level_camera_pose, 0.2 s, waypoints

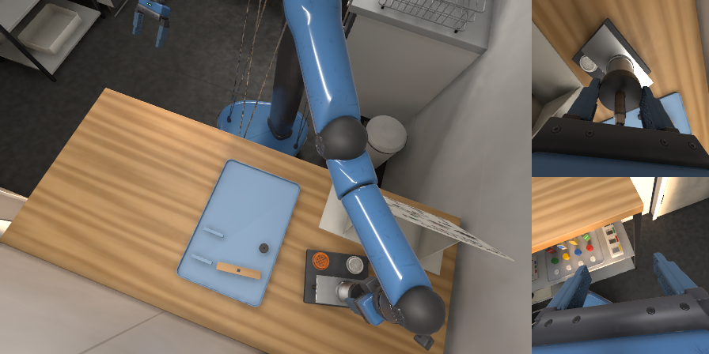R -383 797 799, -37 71 -61, -85 1 52, 94. L 273 691 -62, 0 100 0, -86 0 -51, 59. Base. Camera 1761, 6 95 32, 100 -6 0
R404699450463571439415501552094 L568673235500600500414500449059 B500500500

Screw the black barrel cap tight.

L568672235500600500413500450070
